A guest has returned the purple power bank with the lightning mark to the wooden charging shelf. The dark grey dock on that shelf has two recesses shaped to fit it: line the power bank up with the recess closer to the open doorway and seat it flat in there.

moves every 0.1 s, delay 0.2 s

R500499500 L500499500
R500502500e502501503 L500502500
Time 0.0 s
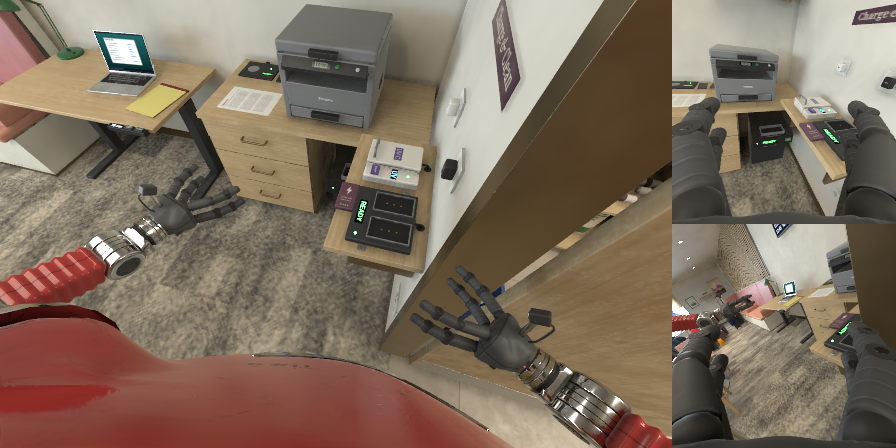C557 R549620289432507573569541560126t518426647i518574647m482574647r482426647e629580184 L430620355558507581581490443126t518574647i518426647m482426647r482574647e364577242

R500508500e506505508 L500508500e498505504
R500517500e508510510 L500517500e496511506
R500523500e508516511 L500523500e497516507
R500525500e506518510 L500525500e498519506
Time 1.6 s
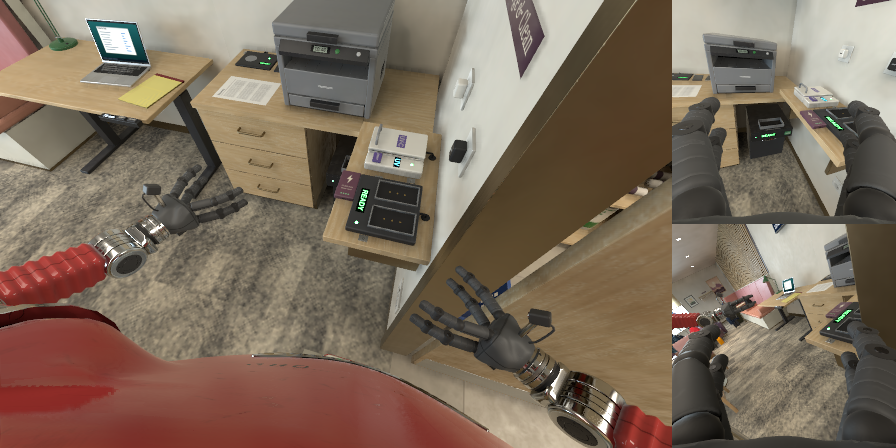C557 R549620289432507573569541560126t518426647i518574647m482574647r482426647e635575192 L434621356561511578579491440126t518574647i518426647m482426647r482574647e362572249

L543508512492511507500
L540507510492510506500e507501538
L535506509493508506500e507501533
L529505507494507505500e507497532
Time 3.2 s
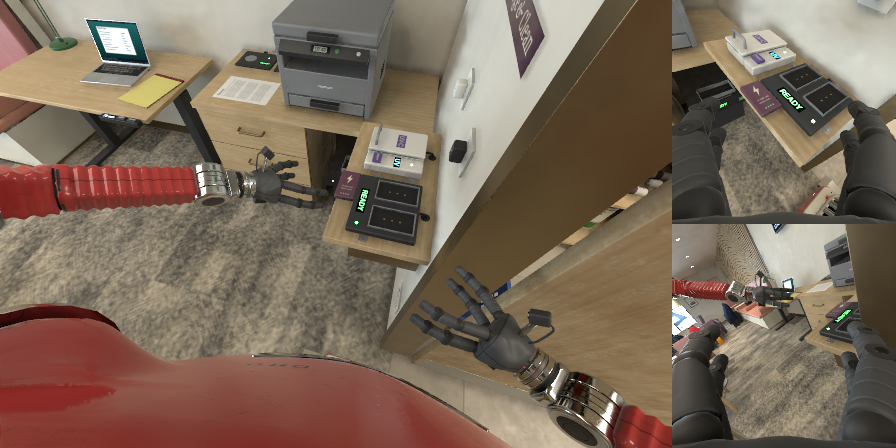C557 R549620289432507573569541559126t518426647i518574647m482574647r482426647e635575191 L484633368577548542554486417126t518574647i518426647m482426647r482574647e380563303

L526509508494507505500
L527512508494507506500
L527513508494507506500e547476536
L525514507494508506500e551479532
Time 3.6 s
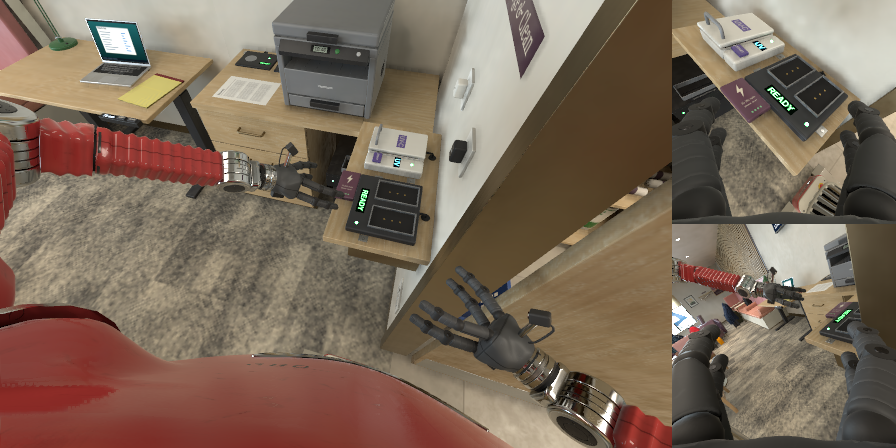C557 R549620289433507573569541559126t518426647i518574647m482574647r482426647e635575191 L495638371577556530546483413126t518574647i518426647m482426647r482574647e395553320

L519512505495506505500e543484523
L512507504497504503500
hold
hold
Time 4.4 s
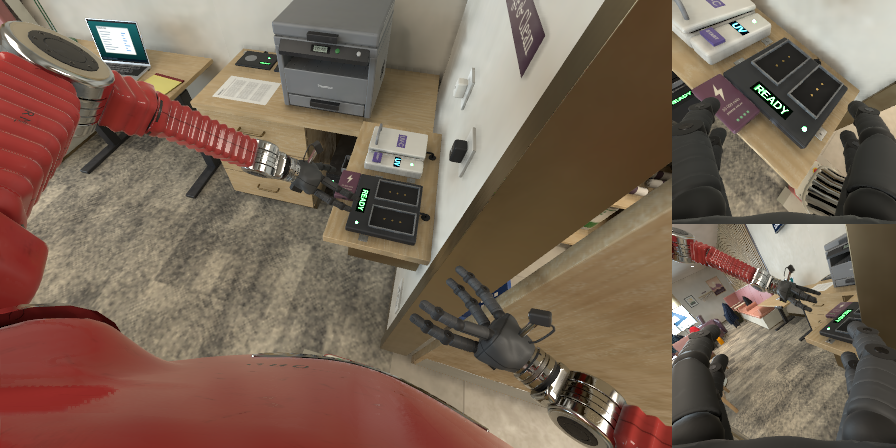C557 R549620289432507573569541560126t518426647i518574647m482574647r482426647e635575191 L503643373576563519540479411126t518574647i518426647m482426647r482574647e413545330

hold
L500498499
hold
hold
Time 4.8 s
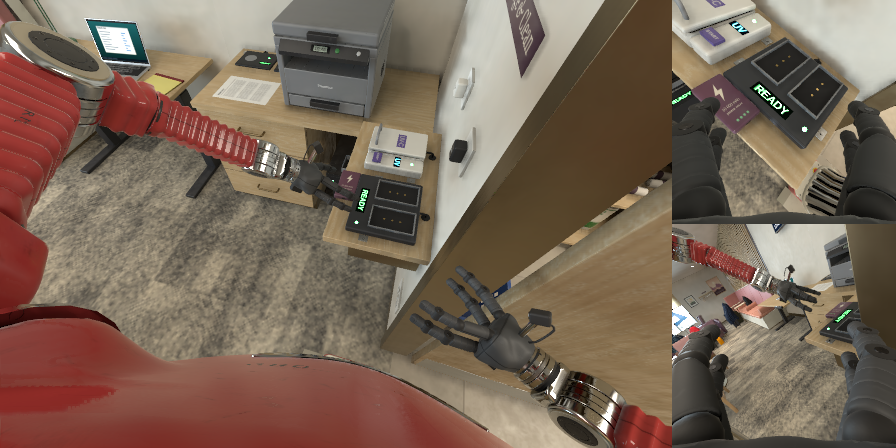C557 R549620289432507573569541560126t518426647i518574647m482574647r482426647e635575191 L503643373576563519540479411126t518574647i518426647m482426647r482574647e413545330

L508500503
L517503507
L524510510
L526517512
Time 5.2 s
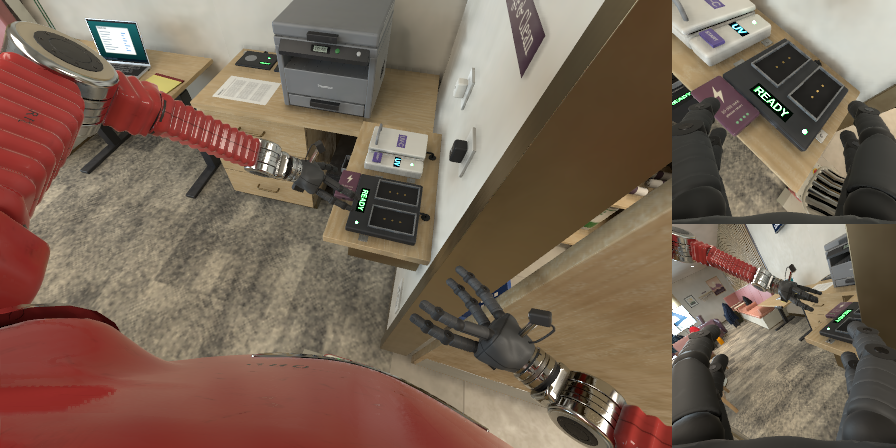C557 R549620289432507573569541560126t518426647i518574647m482574647r482426647e635575191 L507644375576562519539479411126t518574647i518426647m482426647r482574647e417546332

L523523511
L518526509
L511524505500499501500
L506520502
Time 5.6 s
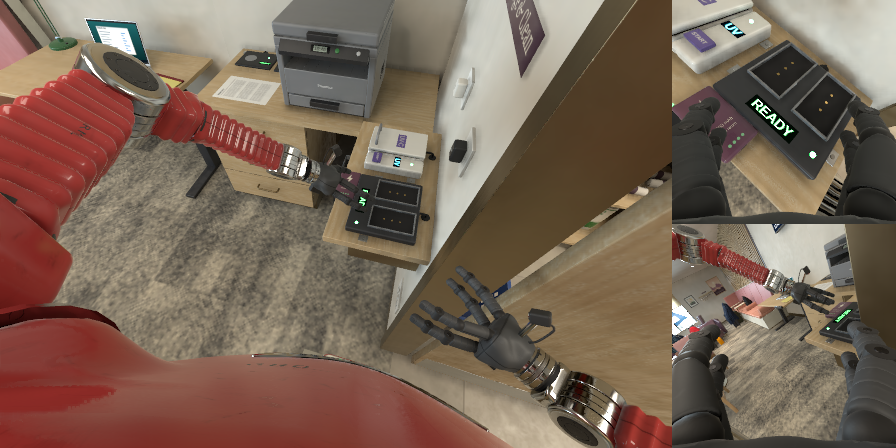C557 R549620289432507573569541559126t518426647i518574647m482574647r482426647e635575191 L516653380576563518539479410126t518574647i518426647m482426647r482574647e430555333

L502517500
L499516499
L496512497
L494511494
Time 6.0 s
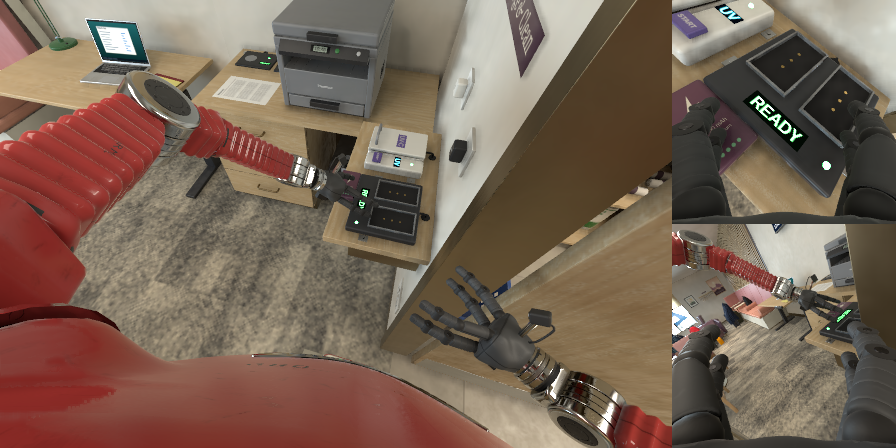C557 R549620289432507573569541560126t518426647i518574647m482574647r482426647e635575192 L518660381575563520540481410126t518574647i518426647m482427647r482574647e435561333

L491511487
L488510478
L485510467
L486509460
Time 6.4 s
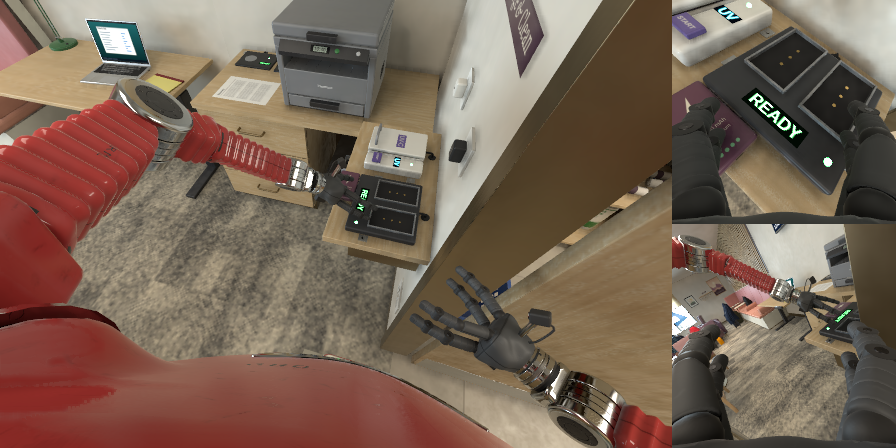C557 R548620289432507573569541560126t518426647i518574647m482574647r482426647e635575192 L516660377575563521539484409126t518574647i518426647m482422645r482574647e428562331

L487508457m500508504
L488507458m500512505
L490507464m500515506
L493505473m500517507
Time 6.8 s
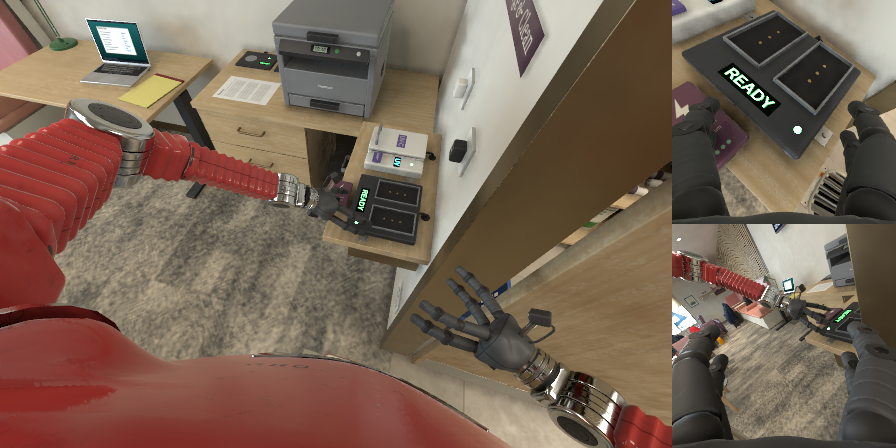C557 R549620289432507573569541560126t518426647i518574647m482574647r482426647e635575192 L512661363574563522540485409126t518574647i518426647m482416642r482574647e413568325

L496496482m500518507
L498487490494500498500m500519507
L501483497497505498500m500516506
L500484504501510500500m500499500
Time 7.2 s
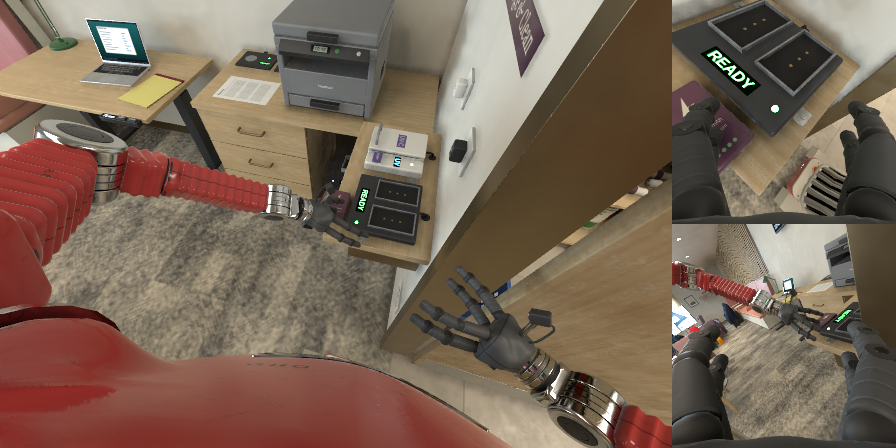C557 R549620289432507573569541560126t518426647i518574647m482574647r482426647e635575191 L510659356575564520540482410126t518574647i518426647m482431648r482574647e407568322

L497488511503514501500m500492498
L494490519504516502500m500490497
L491493525504517503500
L490496528505518503500e533485511
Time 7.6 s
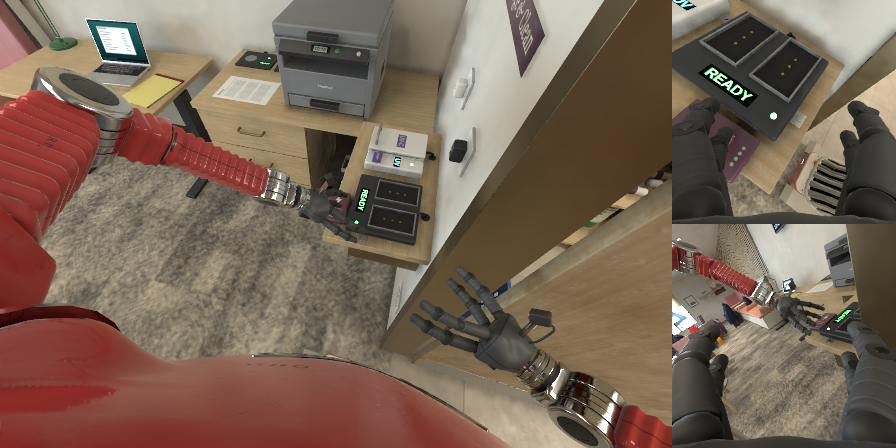C557 R549620289432507573569541560126t518426647i518574647m482574647r482426647e635575191 L509654360577564509523486404126t518574647i518426647m482429648r482574647e417552331

L491499528505518503500m500499499e528500506
L491503526505518503500e524511502
L492505523505518503500e524518500
L494506519505517502500e522522497
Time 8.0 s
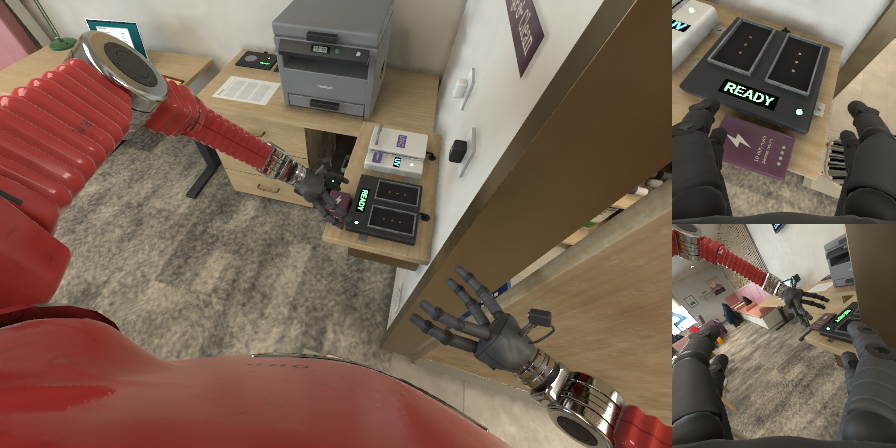C557 R549620289432507573569541560126t518426647i518574647m482574647r482426647e635575191 L505653372574567493497494400126t518574647i518426647m482427647r482574647e430550334

L497505512505513502500e516520497
L498504505504509502500
L499501501502505501500
hold
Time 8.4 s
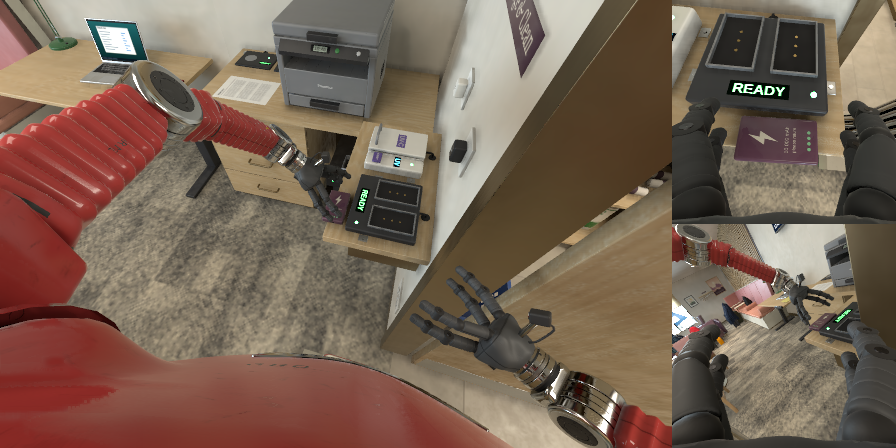C557 R549620289432507573569541559126t518426647i518574647m482574647r482426647e635575191 L503656377570570483477499403126t518574647i518426647m482426647r482574647e437558333

hold
L499499500
L499500500
L501506501
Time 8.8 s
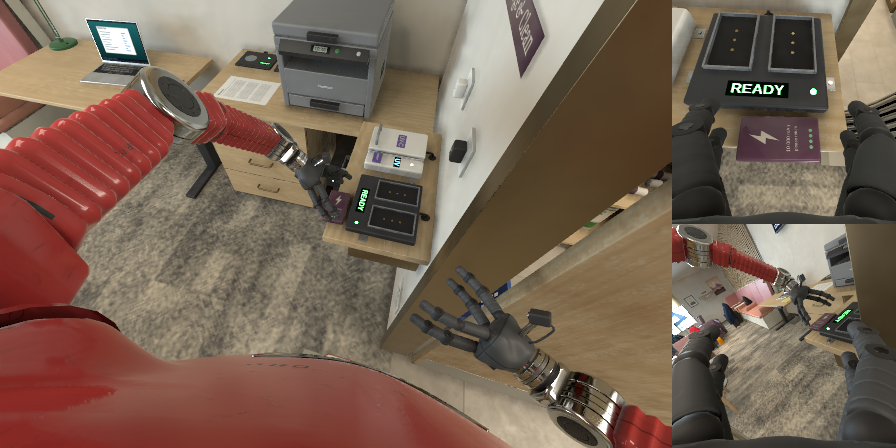C557 R549620289432507573569541560126t518426647i518574647m482574647r482426647e635575191 L503656377569570482475500403126t518574647i518426647m482426647r482574647e438559333

L502513502500500499500e507524493
L502517503e509531490
L501517502t500498500i500502500m500502500r500498500e512530489
L501513501t500494500i500505500m500505500r500495500e512524490
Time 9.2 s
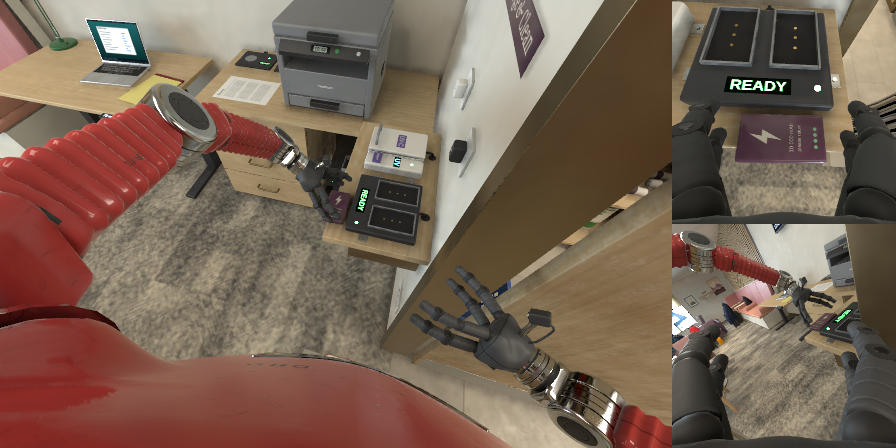C557 R549620289432507573569541559126t518426647i518574647m482574647r482426647e635575191 L503661378570569482475500403126t518574647i518426647m482426647r482574647e440567330

L500509500t500491500i500508500m500508500r500492500
L500505500t500490500i500510500m500510500r500490500
Lt500492501i500506502m500506502r500494502
Lt500482504i500531504m500531504r500468504
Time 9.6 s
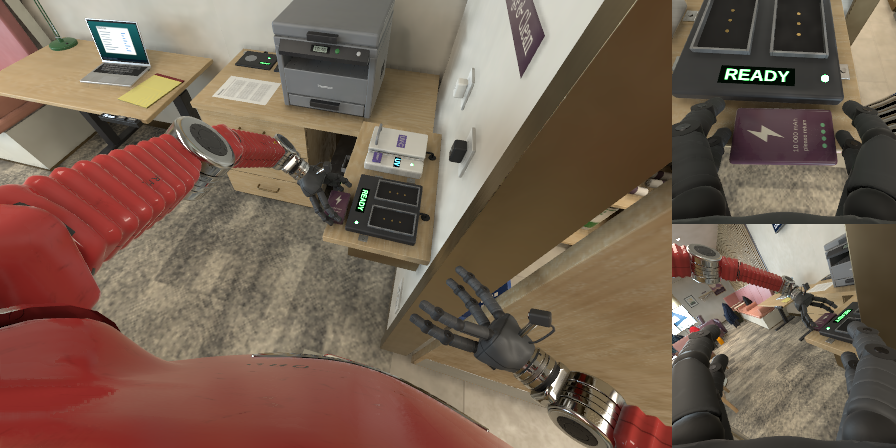C557 R549620289432507573569541560126t518426647i518574647m482574647r482426647e635575191 L503666379570569482475500403115t518565647i518434647m482434647r482567646e445575327

Lt500463501i500559495m500561496r500438496
Lt500449494i500578479m500582480r500417481
Lt500459492r500417480
Lt500531498i500454501m500504498r500494499
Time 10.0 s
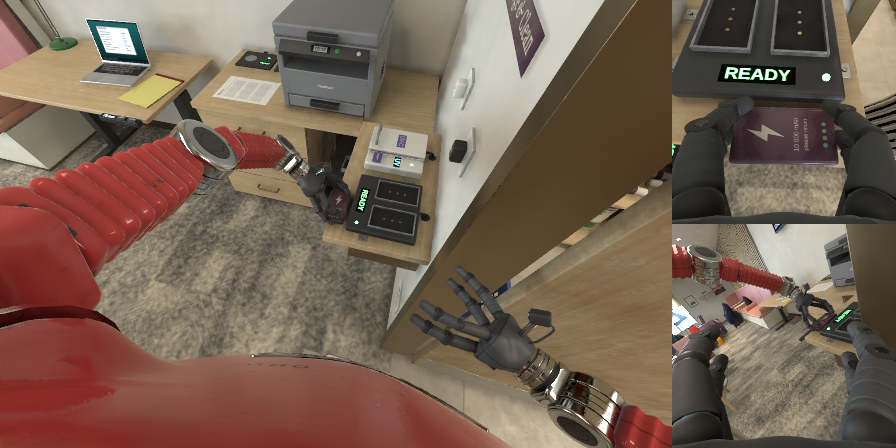C557 R549620289432507573569541560126t518426647i518574647m482574647r482426647e635575191 L504666379570569482475500403027t518529649i518486646m482437648r482565647e445575327

Lm500505498r500493499
Lr500491499
Lm500508500r500490500
Lm500510500r500489500
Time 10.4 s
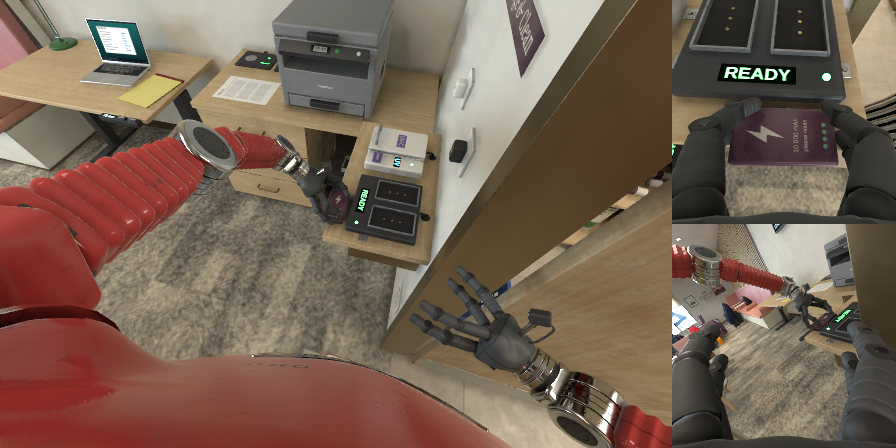C557 R549620289432507573569541559126t518426647i518574647m482574647r482426647e635575191 L504666379570569482475500403091t518557648i518449648m482434645r482566645e445575326

Lm500512501r500488501
L500498499m500513502r500487502
Li500499500m500514503r500486503
L499495500m500515503r500485503
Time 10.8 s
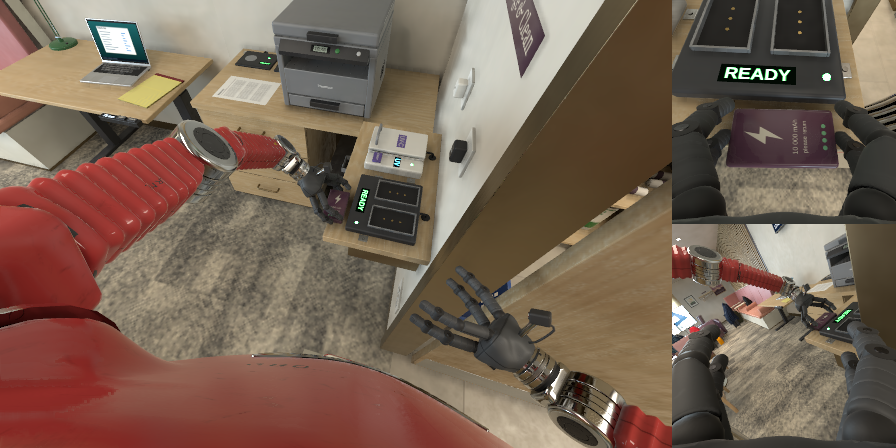C557 R549620289432507573569541560126t518426647i518574647m482574647r482426647e635575191 L504666379570569482475500403103t518560647i518441647m482434644r482565644e445575327

L498488500m500517503r500484503
L498482500m500518503r500483503e480481508
L498477500m500519504r500482503
L500477498500498500500m500520504r500481504
